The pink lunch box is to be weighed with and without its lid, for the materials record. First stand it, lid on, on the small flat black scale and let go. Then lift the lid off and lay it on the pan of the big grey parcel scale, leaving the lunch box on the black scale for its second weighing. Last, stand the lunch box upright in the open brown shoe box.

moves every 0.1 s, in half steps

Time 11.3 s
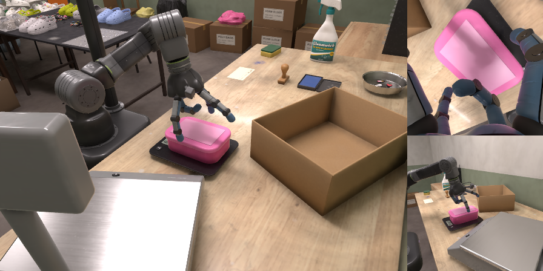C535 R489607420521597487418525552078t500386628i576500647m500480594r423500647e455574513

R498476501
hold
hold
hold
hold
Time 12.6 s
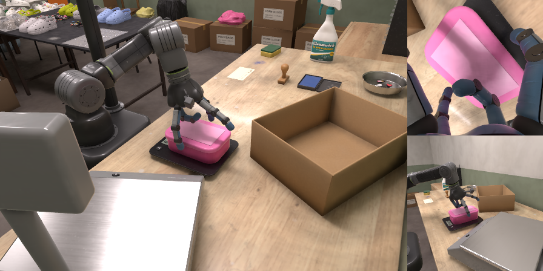C535 R489615420522597486418526552078t500386628i576500647m500480594r423500647e454577515

hold
hold
hold
Ri494500500r505500500
Ri486500502r514500502
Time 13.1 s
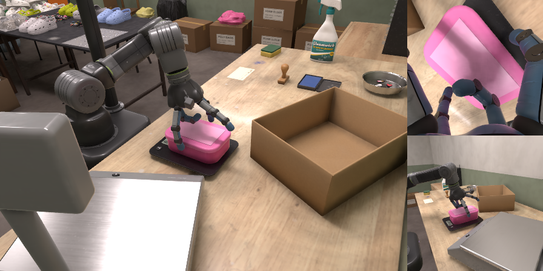C535 R489616420522597486418526552078t500386628i572500647m500480594r426500647e454577515

Ri486500502r514500502
Ri486500501r514500501
Ri486500501r514500501
hold
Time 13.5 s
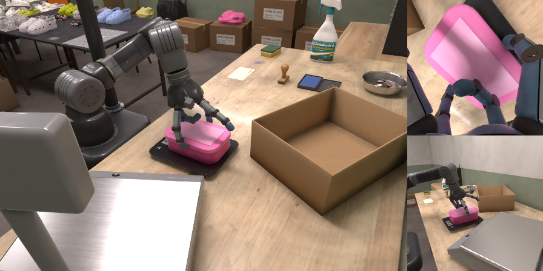C535 R489616420522597486418526552078t500386628i564500649m500480594r435500648e454577515

hold
Ri487500500
hold
hold
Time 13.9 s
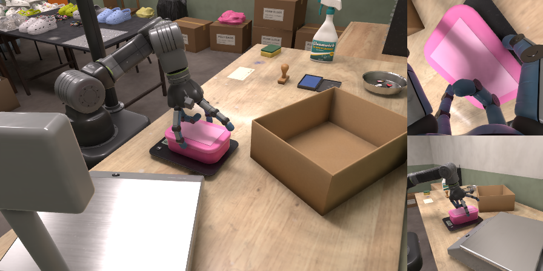C535 R489616420522597486418526552078t500386628i564500649m500480594r434500648e454577515

R500488500r514500500
R499472498e503494493
R496450489e507484484
R489434474
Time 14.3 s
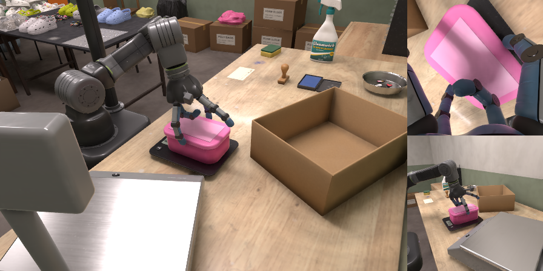C535 R489611419522597486418526552078t500386628i564500648m500480594r435500648e454576514

R473432444
R457436412
R444448387e533438403
R439456374e534438389
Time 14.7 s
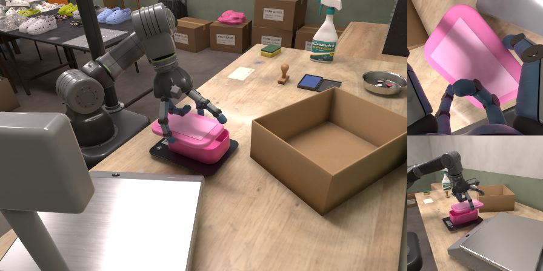C535 R482601406522597486418526552078t500386628i564500648m500480594r435500648e458567504

R435466369e530440382
R434472367500498500500e522442377
R433478365e513446373
R432482363e506450370
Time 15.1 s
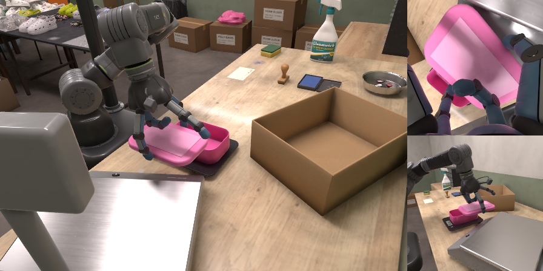C535 R472597385522597487418525551078t500386628i564500648m500480594r435500648e462558485

R432488363e500458367
R432494363e494464366
R432500363e489472364
R432506363497498499500e482480364
